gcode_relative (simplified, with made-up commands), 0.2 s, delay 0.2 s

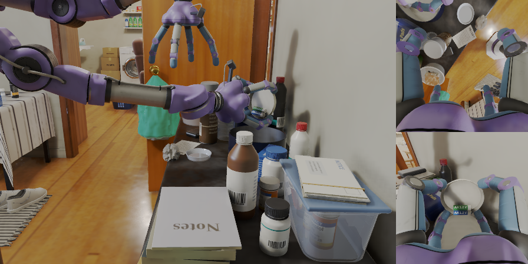R 964 -139 177, 91 40 -12, 21 -68 -70, 103, tips 0 -60 179, 61 0 179, 0 62 179, -61 0 178. L 737 -11 300, 0 0 -100, -43 -90 0, 195, tips 0 110 179, 110 0 179, 0 -110 179, -110 0 179. Camera 543 -1074 389, 22 93 -30, 97 -22 1

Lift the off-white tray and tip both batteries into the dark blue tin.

T1 G91 G1 X-3.1 Y-1.2 Z0.6 A1.8 B-3.5 C0.0 S87.9
